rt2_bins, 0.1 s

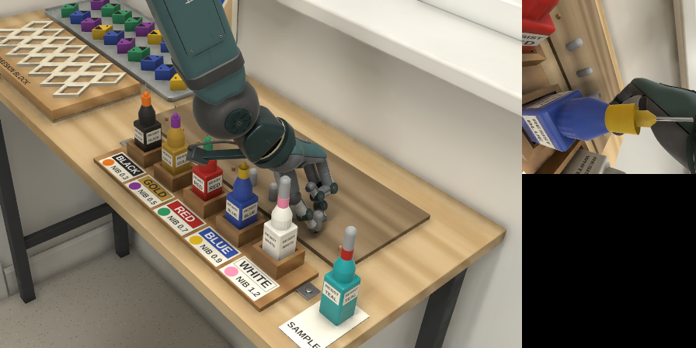R 677 -95 35, 16 -40 -90, 93 38 0, 1, tips 15 34 124, 16 57 126, 7 43 72. Camera 206 -633 606, 46 67 -58, 84 -53 6

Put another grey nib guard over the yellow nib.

0 122 132 143 128 128 128 255 127 129 128 128 128 128 128 128 126
